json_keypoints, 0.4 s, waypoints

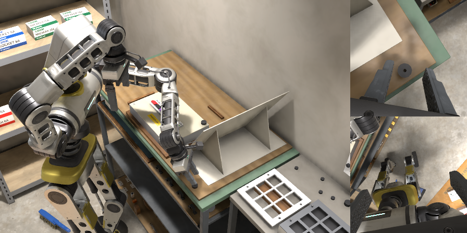R 297 -167 533, 0 0 -100, 0 -100 0, 110. L 508 -61 75, 44 -1 -90, -1 -100 0, 42. Base. Camera 664 -1083 1281, -16 74 -66, 98 19 -3
{"right": {"points": [297.3, -167.0, 652.8, 297.4, -102.0, 532.9, 297.4, -232.0, 532.8]}, "left": {"points": [455.0, -59.7, 182.8, 507.2, -91.4, 74.9, 508.0, -29.7, 74.8]}, "base": [0.0, 0.0, 0.000]}

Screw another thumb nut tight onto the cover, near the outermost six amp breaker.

{"right": {"points": [297.4, -167.1, 652.9, 297.5, -101.9, 533.0, 297.5, -231.9, 532.8]}, "left": {"points": [454.6, -57.6, 137.6, 506.7, -89.3, 29.8, 508.4, -27.7, 30.1]}}
